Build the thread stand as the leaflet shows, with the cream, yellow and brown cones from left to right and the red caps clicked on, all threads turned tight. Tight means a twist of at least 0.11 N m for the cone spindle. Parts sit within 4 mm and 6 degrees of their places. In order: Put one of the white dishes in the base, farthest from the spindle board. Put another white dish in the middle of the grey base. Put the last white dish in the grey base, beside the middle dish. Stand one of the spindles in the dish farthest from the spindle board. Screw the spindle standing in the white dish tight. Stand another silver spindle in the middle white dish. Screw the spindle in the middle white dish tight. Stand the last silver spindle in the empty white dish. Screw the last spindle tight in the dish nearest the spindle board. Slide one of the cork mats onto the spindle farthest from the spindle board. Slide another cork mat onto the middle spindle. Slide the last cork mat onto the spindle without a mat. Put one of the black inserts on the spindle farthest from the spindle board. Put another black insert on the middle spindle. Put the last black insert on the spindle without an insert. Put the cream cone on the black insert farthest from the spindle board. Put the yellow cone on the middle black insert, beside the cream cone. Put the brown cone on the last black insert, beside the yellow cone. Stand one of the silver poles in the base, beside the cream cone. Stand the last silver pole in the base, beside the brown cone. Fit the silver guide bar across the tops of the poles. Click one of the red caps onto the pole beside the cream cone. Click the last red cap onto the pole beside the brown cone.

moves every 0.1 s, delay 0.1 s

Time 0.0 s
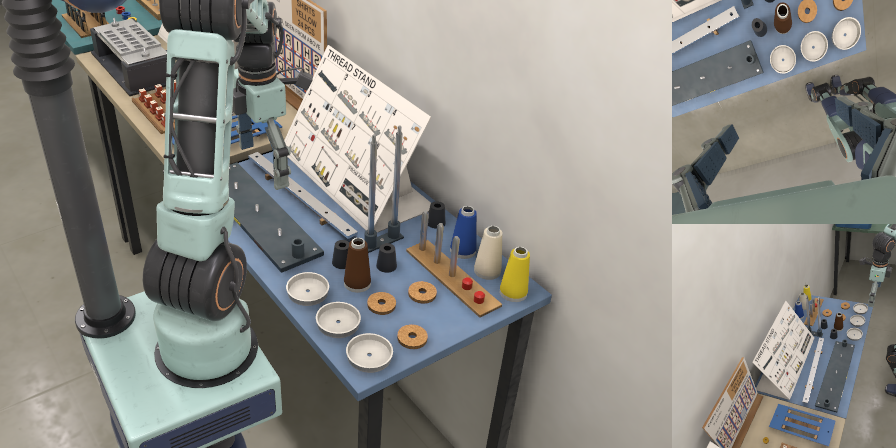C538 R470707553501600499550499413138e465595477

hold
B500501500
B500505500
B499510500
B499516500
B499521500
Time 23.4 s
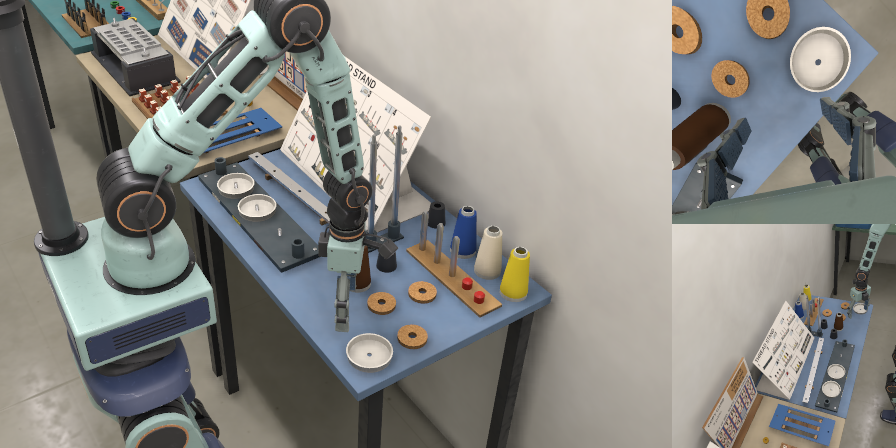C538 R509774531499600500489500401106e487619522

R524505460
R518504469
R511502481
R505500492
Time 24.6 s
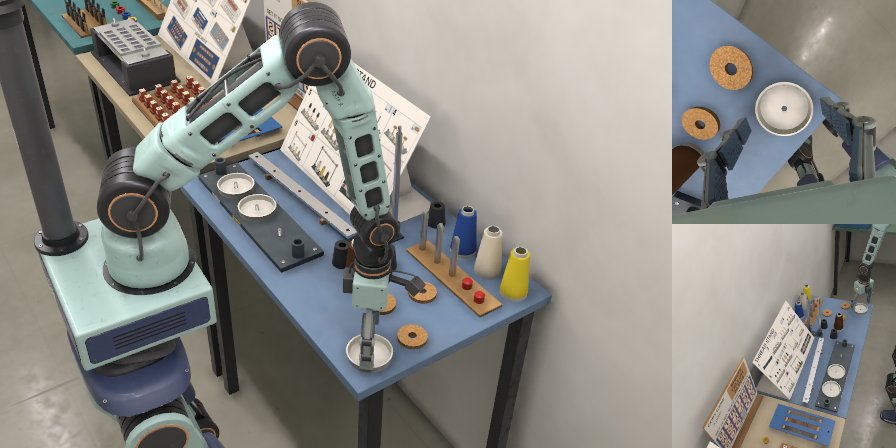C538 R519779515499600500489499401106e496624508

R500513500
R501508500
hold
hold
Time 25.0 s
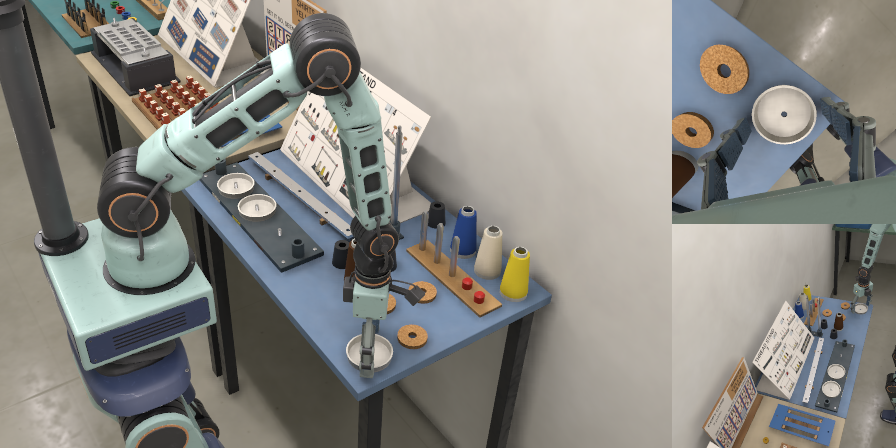C538 R519784514499600499489499401106e499629509

R500500500500500500476
hold
hold
hold
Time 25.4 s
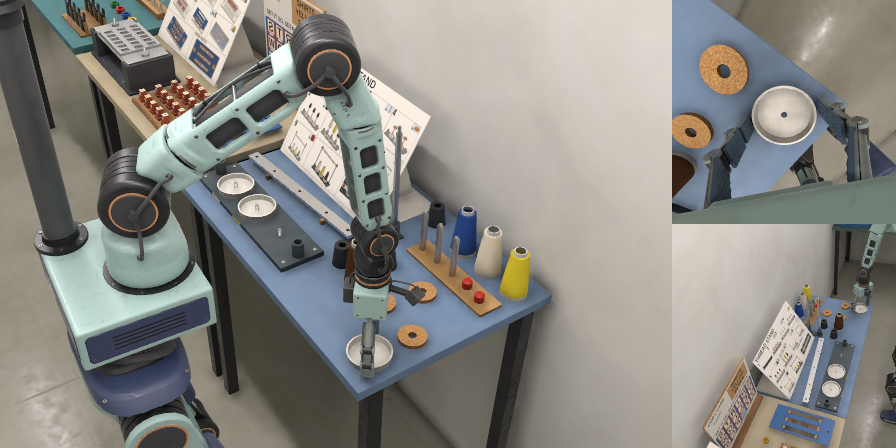C538 R519784514499600499489499401099e500629509

hold
hold
R499500500500500500493
R499500500500500500504
R500500500
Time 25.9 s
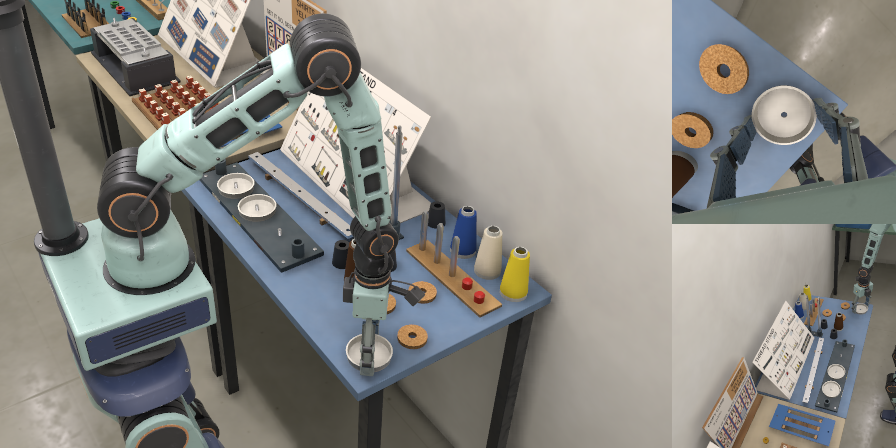C538 R519784514499600499489499401087e500629509

hold
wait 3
R499494502
R497487505
R491482516
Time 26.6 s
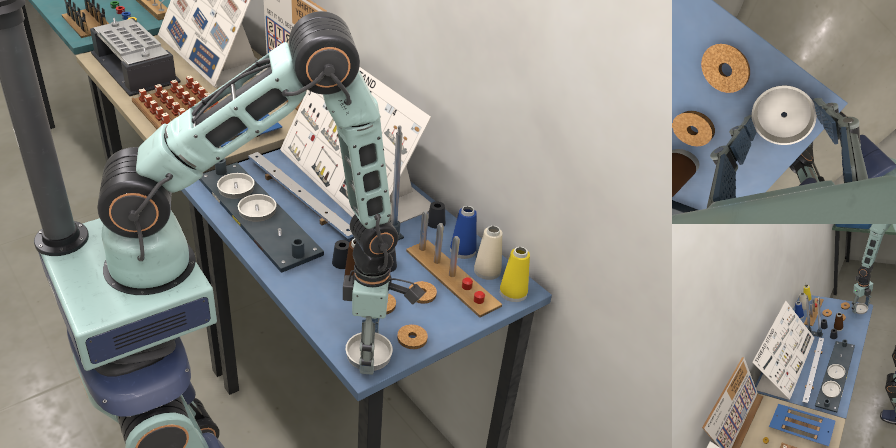C538 R519782515500600500489499401087e499628509

R484481529
R479482538e480484525
R476485543
R475488545
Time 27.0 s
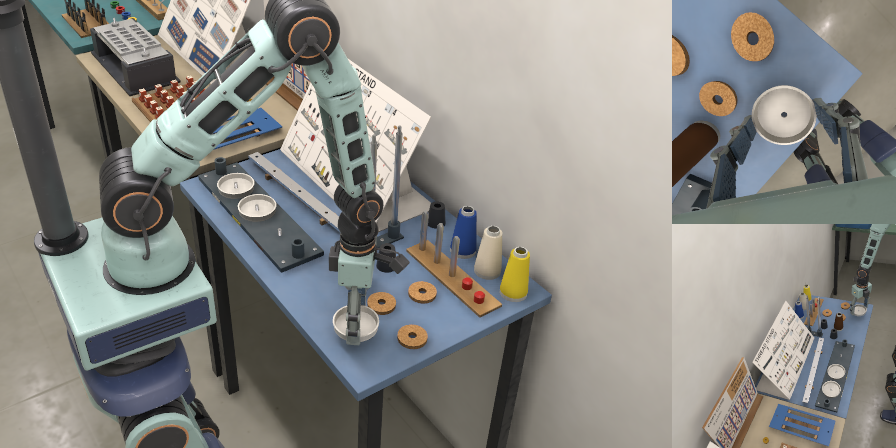C538 R511775528500600499489499401087e491621517

R474490545
R474490545
R474491546
R475492546
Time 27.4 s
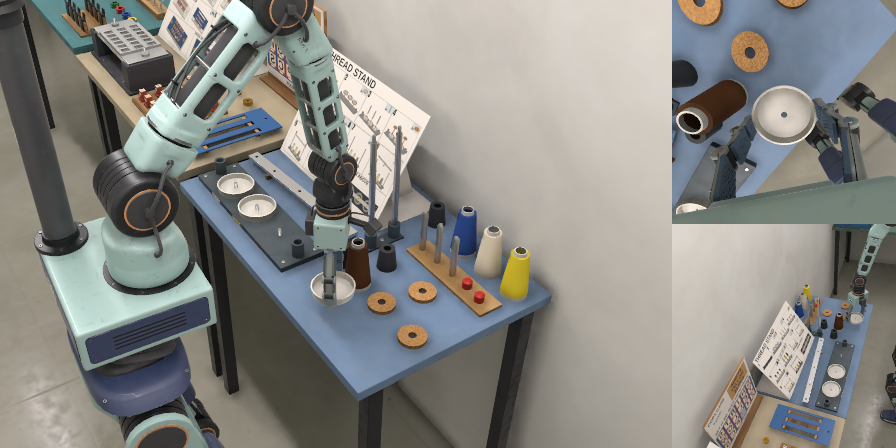C538 R500770548500600499489499401087e481616531

R475493546
R475494546
R475494547
R475495546
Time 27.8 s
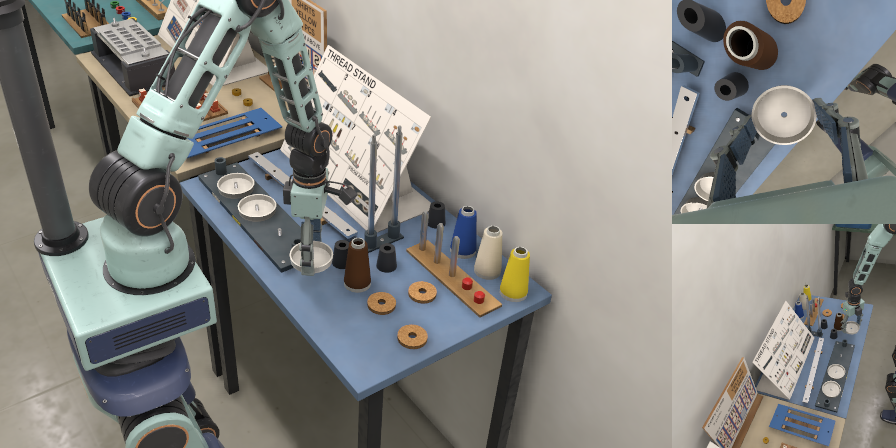C538 R489767567500600499489499401087e469615543

R475496546
R475498547
R477502547
R479509542
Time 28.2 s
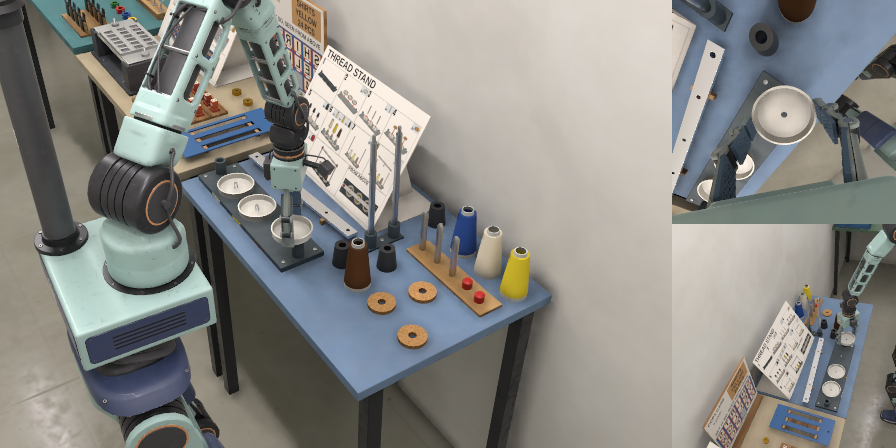C538 R478766588500600499489499401087e459617553

R483515537
R488516525
R493513514
R497507506
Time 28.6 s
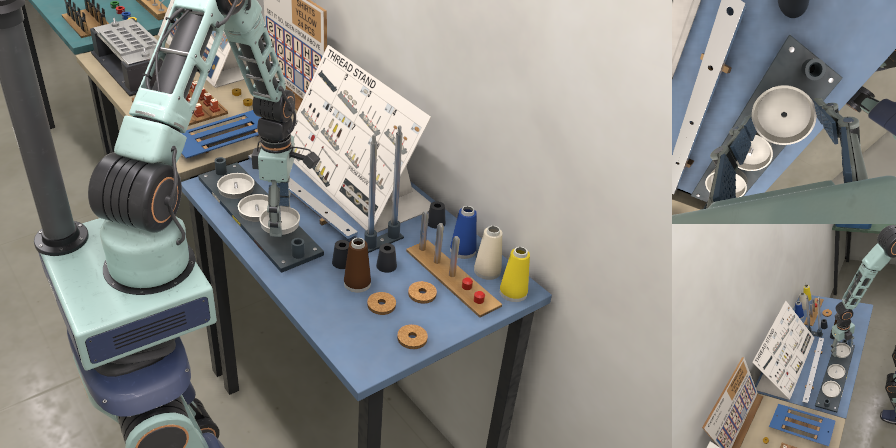C538 R471772601500600498489498401087e453624563

hold
hold
hold
hold
hold
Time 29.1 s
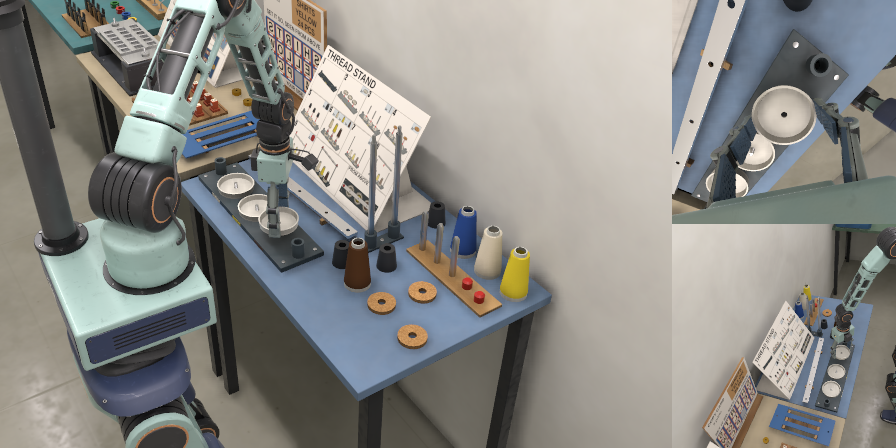C538 R471773602500600499489499401087e453626565

R500501500
R500503500
R500505500
R501506500
R501506500
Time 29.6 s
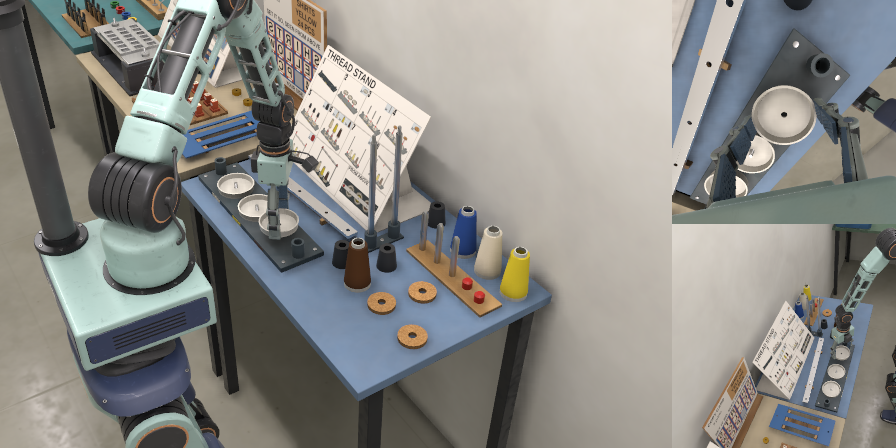C538 R471774602500600499489499401087e453627565

R500506499
R500506500
R500506500
R500505500
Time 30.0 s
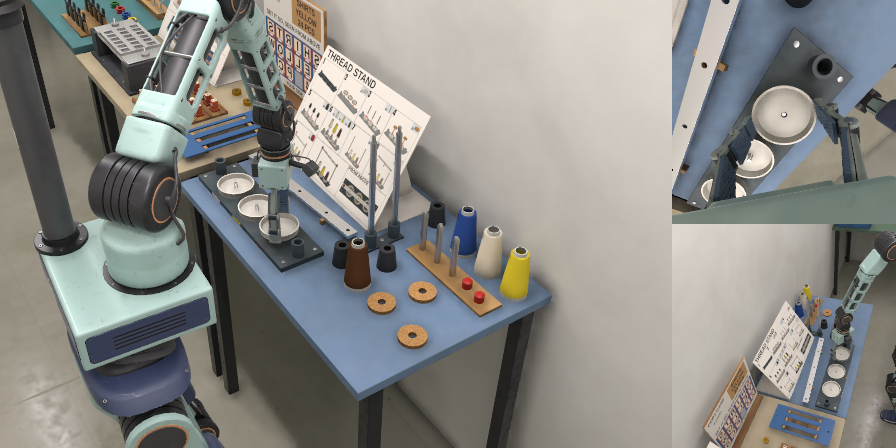C538 R471777602500600499489499401087e454629566

R500505500
R500505500
R500506500
R500506500500500500515
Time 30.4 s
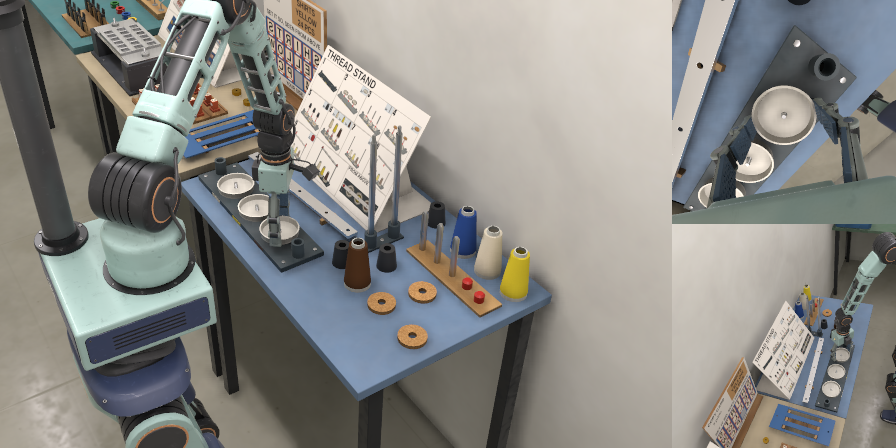C538 R471779602500600499489499401087e455630568

hold
R500501500
hold
hold
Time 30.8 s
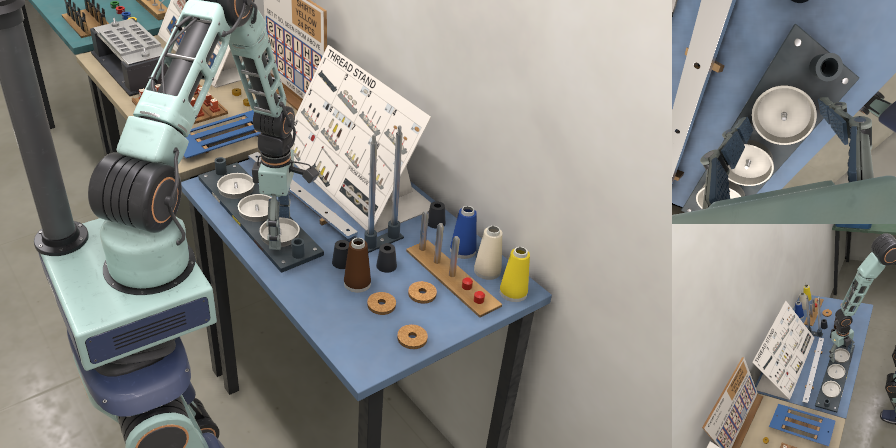C538 R471781602500600499489499401102e455632568

hold
R501491500e502493494
R503481499500498500460
R512469495500494500460
R521462490500489500460
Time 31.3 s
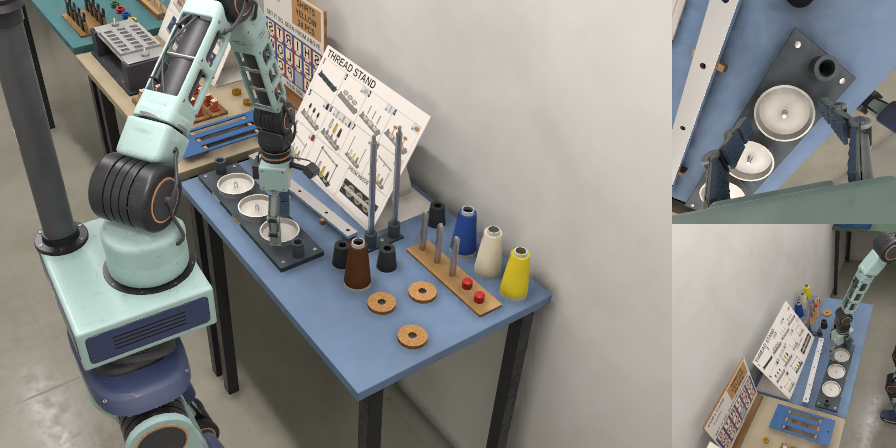C538 R472777602500600499490499401101e455629566

R530461487500486500460
R535464484500483500460
R539467482500481500464
R541470481500480500500
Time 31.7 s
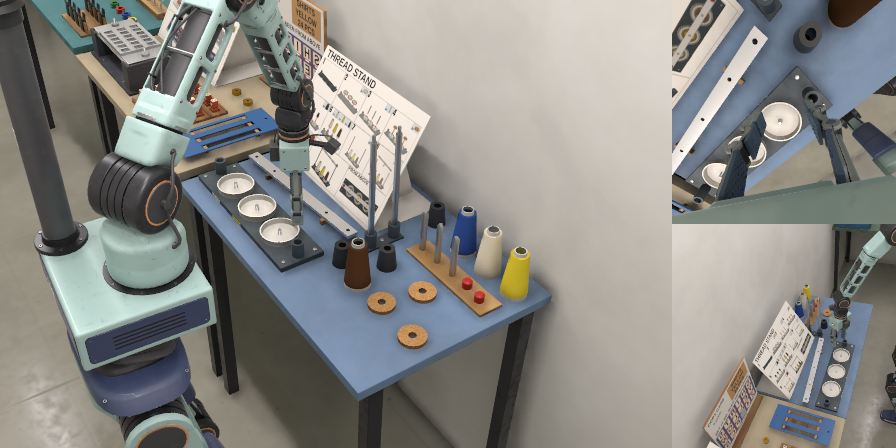C538 R483761597501600500510500401054e461618553

R543473480499478501500
R544476480499478501500
R547478479500477500500
R547480480500476500500
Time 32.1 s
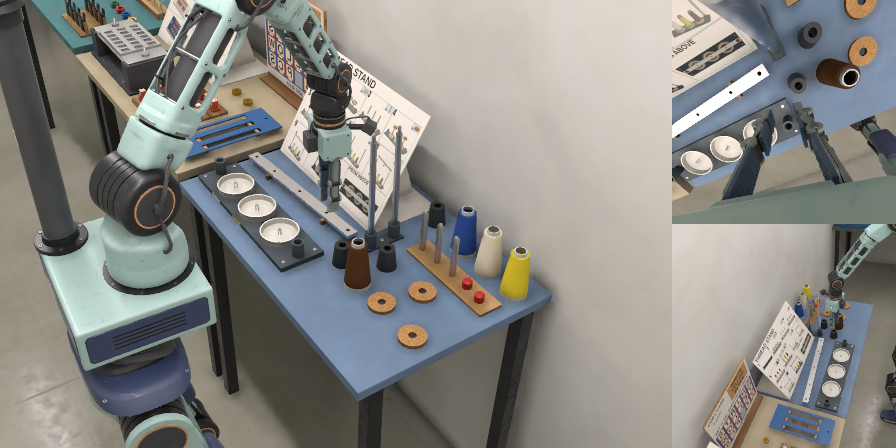C538 R502748588500600499541500409032e469613540

R549482485500476500500
R550485491500477500500
R551487501500478499500
R549491511500480499500
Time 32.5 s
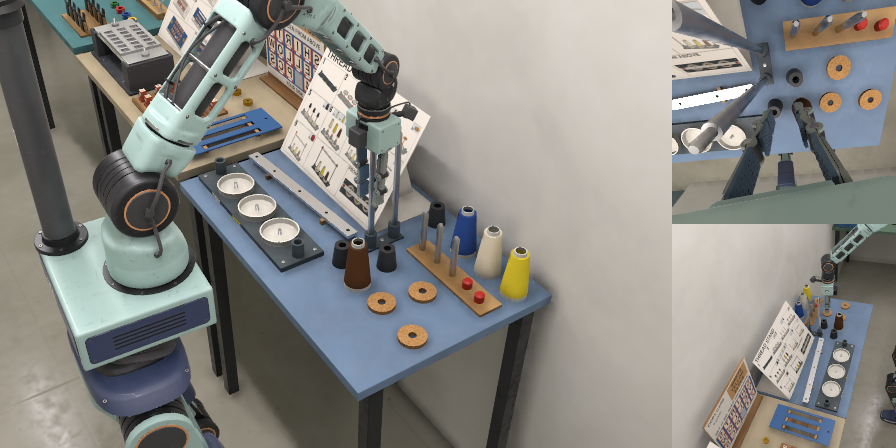C538 R523740582499600500570500429032e479615531

R545499518500482500500
R540509522500484500500
R532522518500487499500
R524530513500489498500
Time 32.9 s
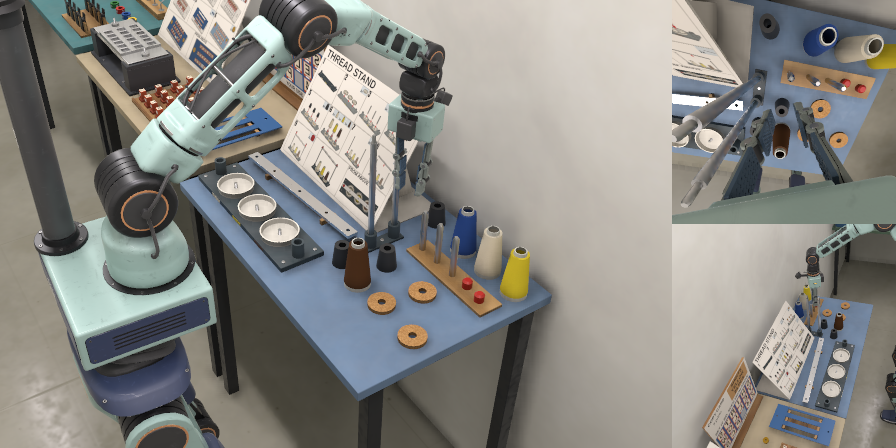C538 R541739588499600499586501449032e490628534

R516528507500492498500
R508519503501495499500
R503509501
hold
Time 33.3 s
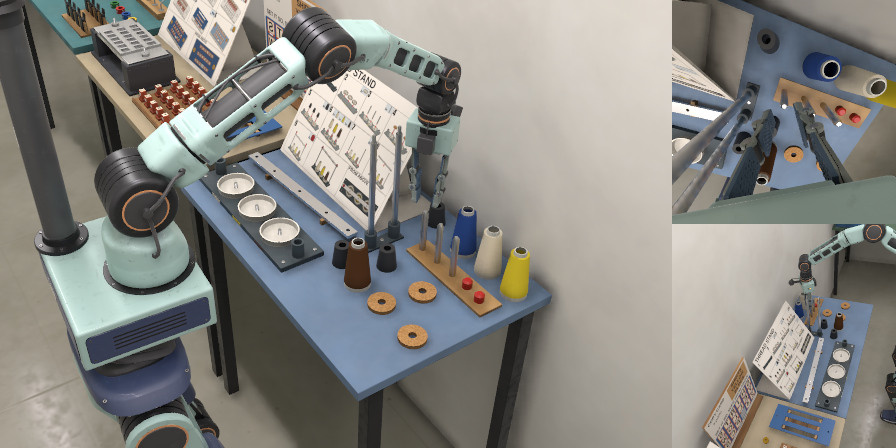C538 R550750593499600499593500463032e497639538

hold
hold
R499506500
R499513501
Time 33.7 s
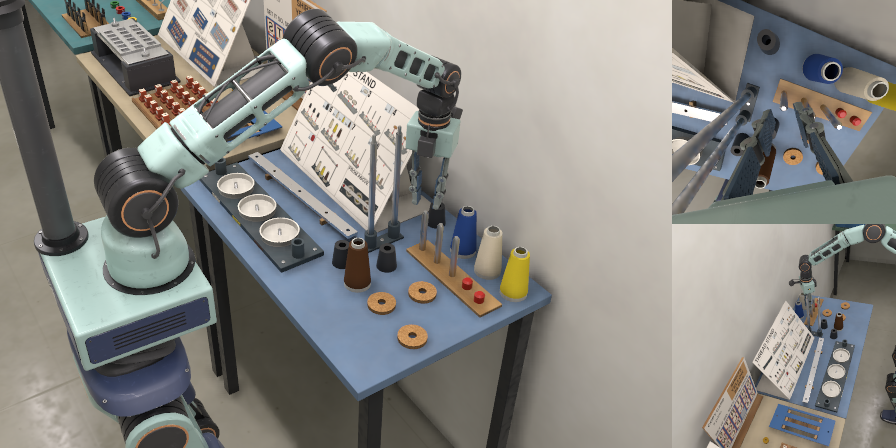C538 R551751593500600499593500463032e497640538

R499521501
R500524500
R500524500
R501519500
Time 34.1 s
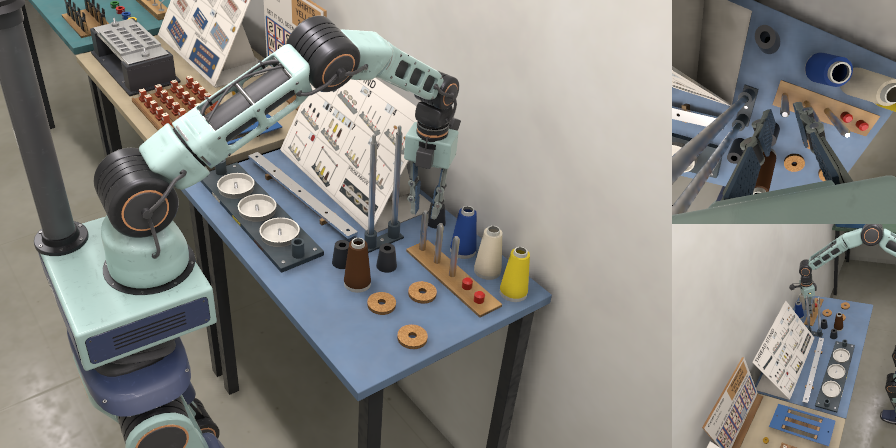C538 R550759593500600499593500463032e498644539

R500514500
R500508500500500499500
R500504500
hold
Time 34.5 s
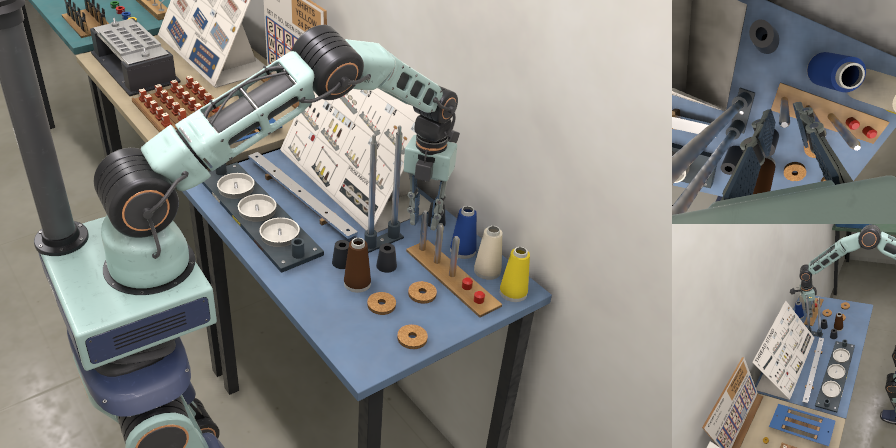C538 R550765593500600499593500463032e499647540

hold
R500499500500500500468
hold
hold
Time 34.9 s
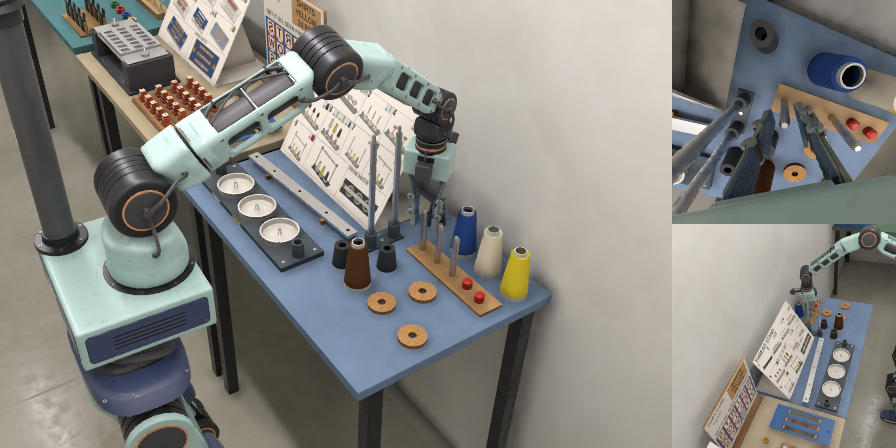C538 R550766593500600499593499463032e499647540

hold
hold
hold
hold
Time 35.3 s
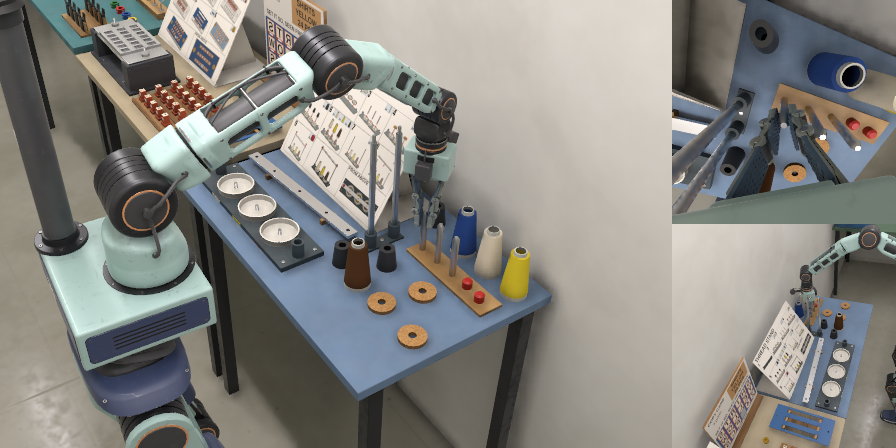C538 R550766593500600499593499463013e499647540

hold
R500491500
R500480500500499500500
R499464499500494500500
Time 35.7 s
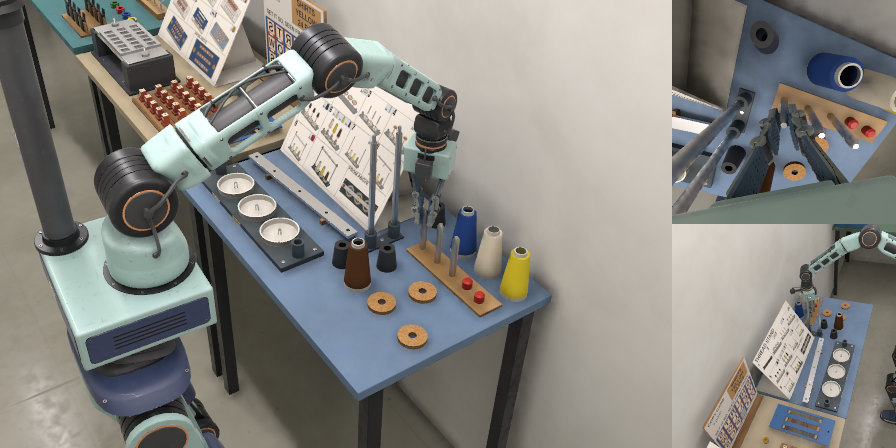C538 R550763593501600499593499463013e499647540

R498453498500487500500
R497447496500481500500
R494447494500478501500e492473481
R490449491499475501500e491473478
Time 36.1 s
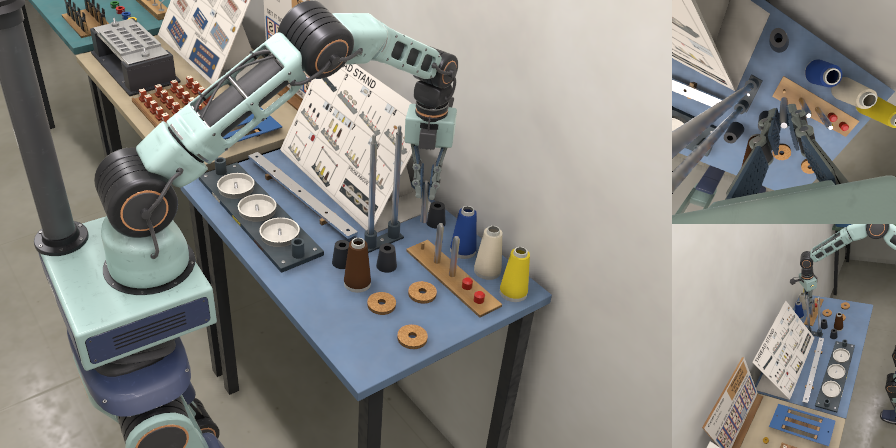C538 R549743592501600500599499484013e495635535

R485450487499472500500e487470477
R478455484500470500500e483468475
R471461482500468501500e479467473
R463473483499467501500
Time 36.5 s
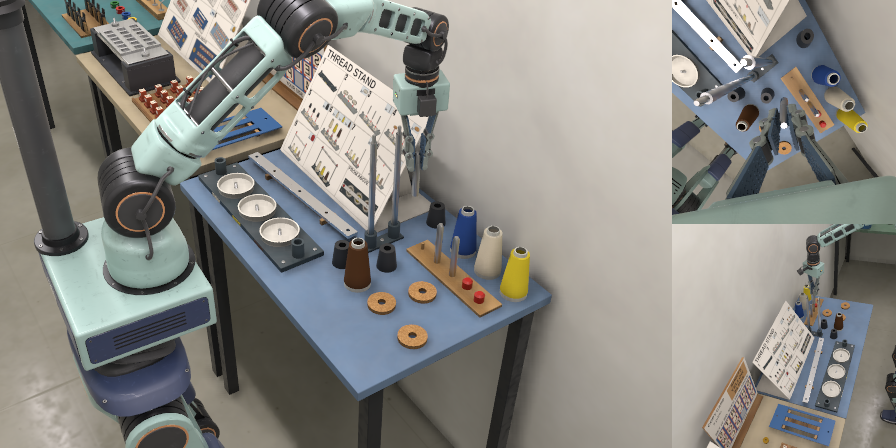C538 R542722586502600500596498527013e489622525

R457483488499466501500
R453494498499465501500
R452502509500464501500
R453509521500463501500
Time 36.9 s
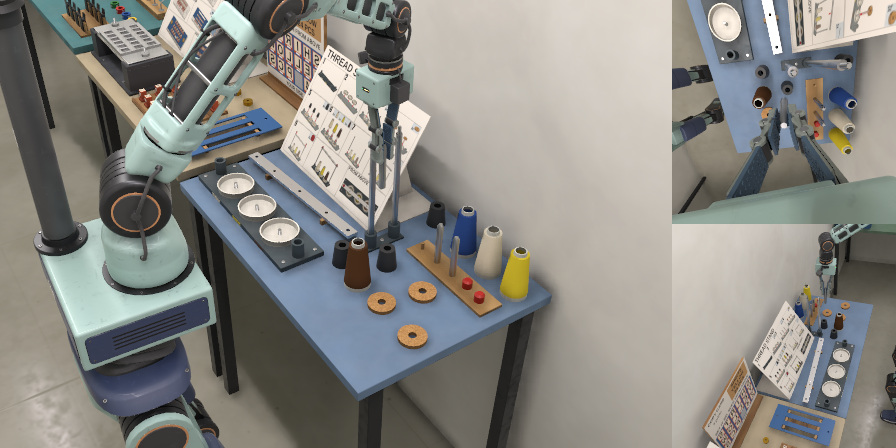C538 R523716582501600500570499572013e480610516

R456512527500462501500
R459514532500461501500
R460515535500460501500
R463516535500460500500
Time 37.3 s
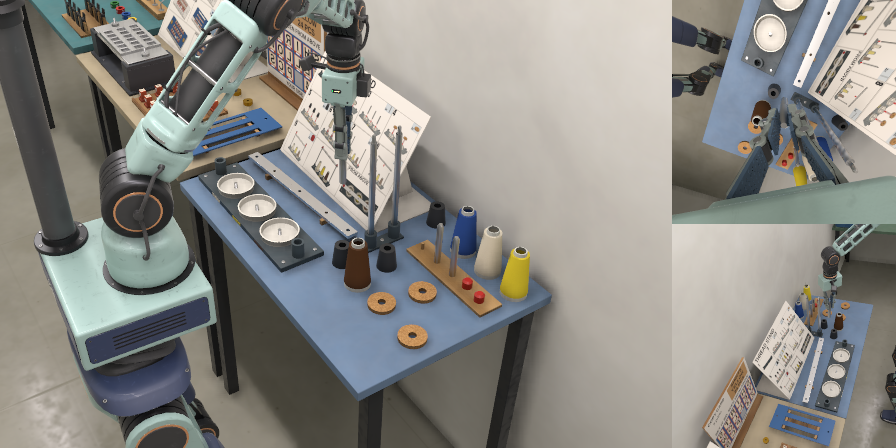C538 R504722594500600499518501598013e479610519

R464517536501460500500
R464518536501461500500
R464519535501462500500
R463520536501462500500
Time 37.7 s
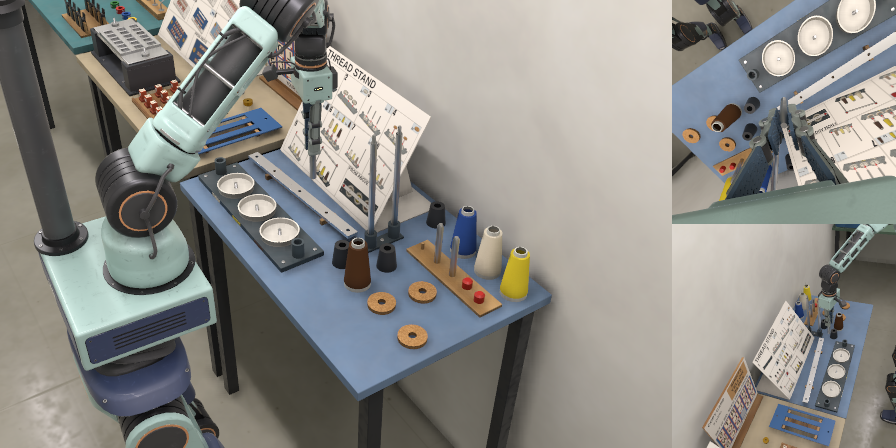C538 R488729609500600499460501591013e483618530

R464520535500463500500
R463520534500464500500
R463520533501466500500e500528532
R463521532501468500500
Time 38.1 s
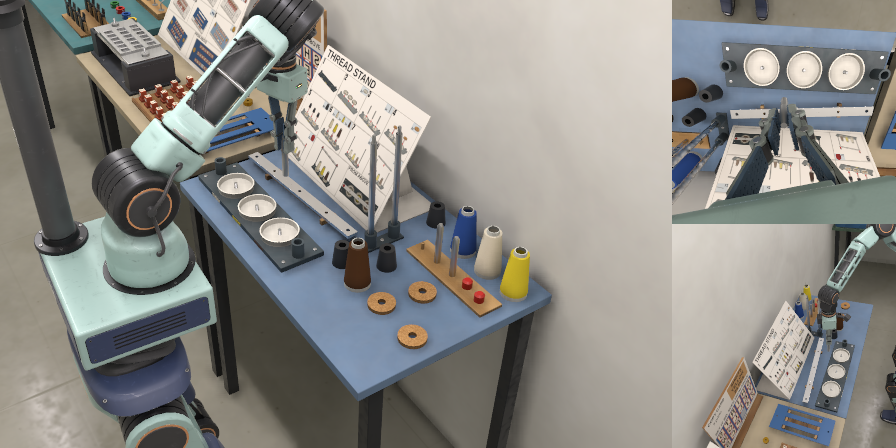C538 R472738624501600498418501557013e484629545

R463522532501470500500
R462522531501472500500
R462522530501474500500
R464522528501477500500
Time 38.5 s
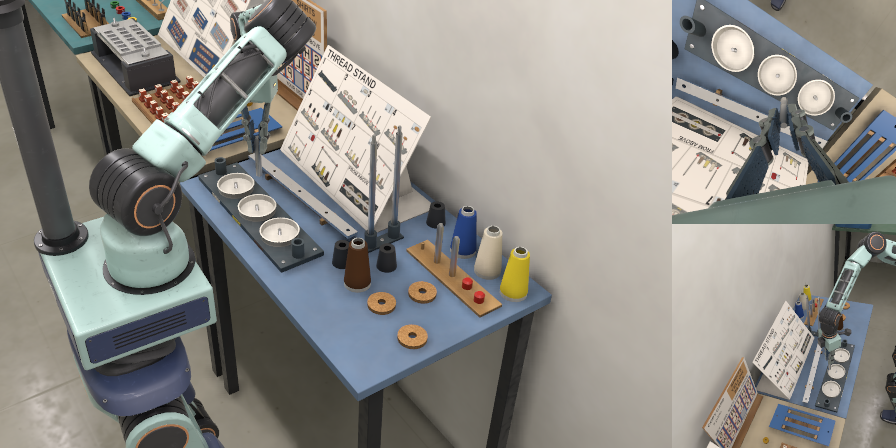C538 R455748638501600498401501515013e480642560

R466521524501481500500
R474516517501487500500
R484511510501493500500
R494505504501497501500
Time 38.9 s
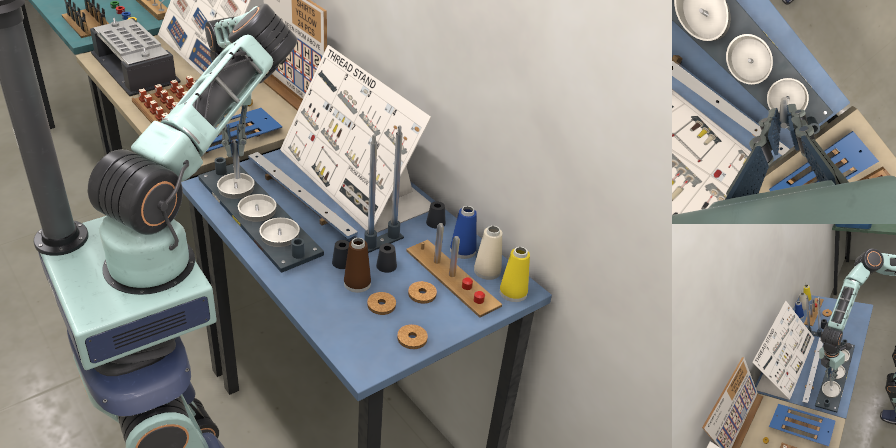C538 R443755647501600498400501491013e471652572

R498501501
hold
hold
hold
R500502500
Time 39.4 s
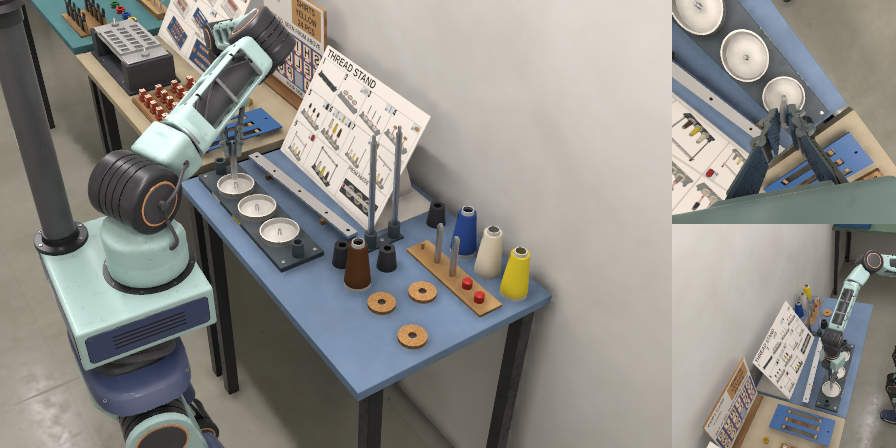C538 R441756648501600499401501488013e471653572

R500504500
R500506500
R500506500
R500506499
